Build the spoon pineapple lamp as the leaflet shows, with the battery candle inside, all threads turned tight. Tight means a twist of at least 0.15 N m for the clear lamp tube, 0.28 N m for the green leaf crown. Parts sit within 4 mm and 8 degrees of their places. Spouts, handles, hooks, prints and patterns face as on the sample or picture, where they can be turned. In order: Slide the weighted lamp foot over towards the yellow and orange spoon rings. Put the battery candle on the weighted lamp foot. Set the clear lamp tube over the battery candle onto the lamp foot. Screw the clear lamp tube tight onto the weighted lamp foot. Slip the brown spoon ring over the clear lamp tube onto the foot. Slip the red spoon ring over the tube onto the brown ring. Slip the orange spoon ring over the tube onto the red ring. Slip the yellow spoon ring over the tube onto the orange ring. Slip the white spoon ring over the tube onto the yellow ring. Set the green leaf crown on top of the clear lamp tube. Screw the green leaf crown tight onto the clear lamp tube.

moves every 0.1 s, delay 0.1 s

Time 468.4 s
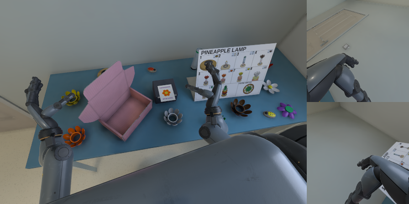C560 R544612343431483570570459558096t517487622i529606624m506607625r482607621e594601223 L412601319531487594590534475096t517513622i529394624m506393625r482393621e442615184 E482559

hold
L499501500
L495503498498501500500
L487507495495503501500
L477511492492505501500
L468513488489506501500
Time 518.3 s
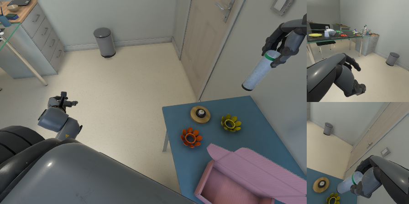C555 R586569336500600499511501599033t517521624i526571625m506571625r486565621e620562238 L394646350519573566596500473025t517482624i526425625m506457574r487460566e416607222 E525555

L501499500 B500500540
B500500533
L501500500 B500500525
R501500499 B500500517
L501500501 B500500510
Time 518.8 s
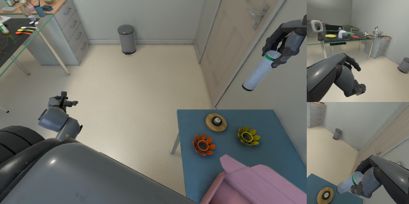C555 R587570335500600499511501599033t516521623i526571625m506571625r486565621e620562239 L394646350519573566596500473025t517482624i526425625m506457574r487460566e416607222 E525555

hold
R501499499
hold
Rt503519495
hold
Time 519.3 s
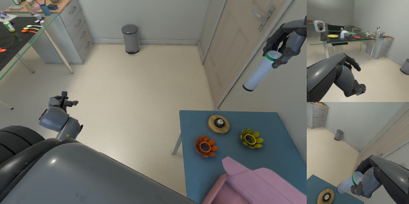C555 R587570335500600499511501599033t516521623i526571625m506571625r486565621e620562238 L394646350519573566596500473025t517482624i526425625m506457574r487460566e416607222 E525555

hold
R495512499500499500500 L512501499500502500500t499505500i500496500
R489525499500498500500 L526502498500505500500t500510500i501490500
R485538498500496500500 L539502498499507500500t500510500e505499495
R482546498500493500500 L549503497499509499500e495494496
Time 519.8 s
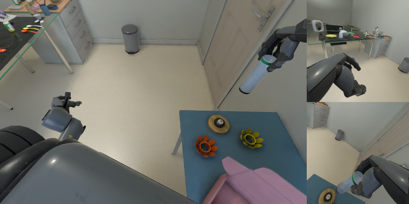C555 R585575335500600499510501600033t516521623i526572625m506571625r486565621e620564237 L400647350521573565595500469032t517486624i526421625m506457574r487460566e418608221 E525555

R480552498500490500500 L554504496499510499500e495495496
R480551498500487500500t503512498i499490498m500497499 L554504496500510499500e502500497
R484546498500483500500 L554504496500510499500
R489540498500481500500 L555504496499511499500e506503500
R493530498500481500500t502514497 L554504495499511499500e500501503
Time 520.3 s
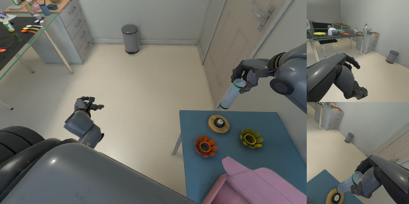C555 R575600334500600499489501599034t517521623i526572625m506571625r486565621e618575232 L428648348532573560589498454041t517493624i527415625m506457574r487460566e420607219 E525555

R495524499500481500500t502516496i499489497m500496499 L554504495500511499500e498502505
R496519499501481500500t502518496i499488497 L553505494500511499500e497504507
R498516499501481500500t502519496i499487497m500495499 L553505494499511498500e501506508
R500514500500480500500 L554504494499510498500e506507509
R501511500500481500500 L554504494500510499500e509508509
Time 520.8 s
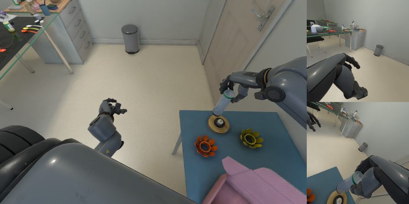C555 R572613333501600499454501589033t518521623i526572625m506571625r486565621e617578230 L458651344545573551578496437041t517493624i527415625m506457574r487460566e420609222 E525555

R501509499500481500500 L554504493500511499500e510510510
R502508499500481500500 L554504493500511499500e506510515
R502506499500481500500 L553503493500510499500e503510520
R502505500500481500500 L552503493499510499500e503511522
R503504500500480500500 L553503493499510499500e509512521
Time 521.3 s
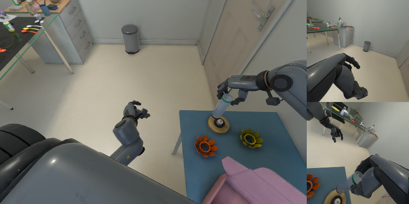C555 R573619333501600499426501567033t517521623i526572625m506571625r486565621e616578234 L487653340554573542565496424041t517493624i527415625m506457574r487460566e424615230 E525555

R503504499500480500500 L554503493499510499500e514511521
R503503498501481500500 L555502493499510499500e510511528
R504503498500481500500 L554502492500510498500e511511530
R504502499500481500500 L553503492500510499500e512510532
R503501499500480499500 L553503493499510499500e515509534
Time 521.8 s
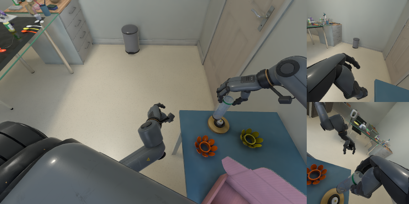C555 R575621332501600500407500536033t517521623i526572625m506571625r486565621e614577240 L517654336562572531550494414041t517493624i527415625m506457574r487460566e430621243 E525555

R503501498500481499500 L553503494499510499500e517507537
R503501498500481500500 L555503493499510499500e519505540
R504501498500481500500 L554503494499510499500e520502543
R504500497500480500500 L553505494499511499500e522500544
R504500497500480500500 L547507496499510499500e521498539
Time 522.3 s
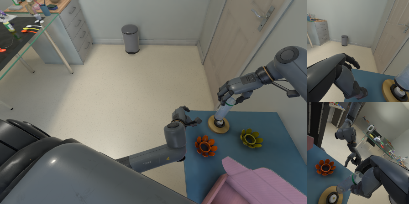C555 R576622331501600501400501501033t517521623i526572625m506571625r486565621e611576247 L546656332568571518534492406041t517493624i527415625m506457574r487460566e440624263 E525555

R504500497500481500500 L540508497499509499500e520495534
R503500497500481499500 L529509499499507500500e515494528
R503500496500481499500t501518496 L519510500500504500500e512496518
R502500496500481500500 L508507501500502500500
R502500495500481500500 L503502500
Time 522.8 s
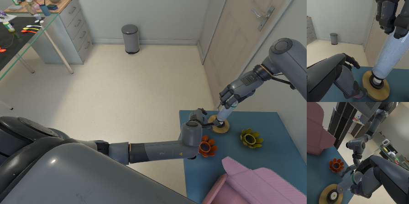C555 R579622330501600501406501465033t517521623i526572625m506571625r486565621e608574254 L565661330570571508520491402041t517493624i527415625m506457574r487460566e450622279 E525555

R502501496500481500500e495493510
R502502496500481500500e497487511
R502503498501483499500e499483510
R503504499501486499500e498487510
R503506501500489500500e496491509
